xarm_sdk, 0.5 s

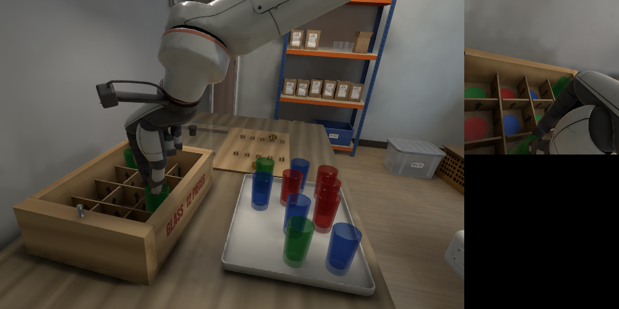R 752 -178 91, -1 2 -100, 60 -80 -3, 0, tips 22 55 176, 24 75 178, 9 64 89, -14 61 80, -31 59 73. Base. Camera 626 284 376, -5 -91 -42, -100 3 6
arm.set_servo_cartesian([751.7, -178.1, 90.7, -178.5, -0.2, 36.8])
arm.set_gripper_position(0)
arm.move_thumb(21.6, 54.9, 176.2)
arm.move_index(23.7, 75.0, 178.3)
arm.move_middle(9.2, 64.4, 88.8)
arm.move_ring(-14.1, 61.0, 79.7)
arm.move_little(-30.9, 59.0, 72.7)
base.move(0.0, 0.0, 0.0)

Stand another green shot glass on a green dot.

arm.set_servo_cartesian([751.3, -178.3, 89.4, -178.4, -0.2, 36.8])
arm.set_gripper_position(1)
arm.move_thumb(22.1, 51.1, 176.2)
arm.move_index(24.0, 78.5, 178.3)
arm.move_middle(9.2, 63.6, 89.0)
arm.move_ring(-14.3, 61.5, 79.4)
arm.move_little(-30.2, 58.5, 73.2)
base.move(-0.1, -0.1, 0.0)
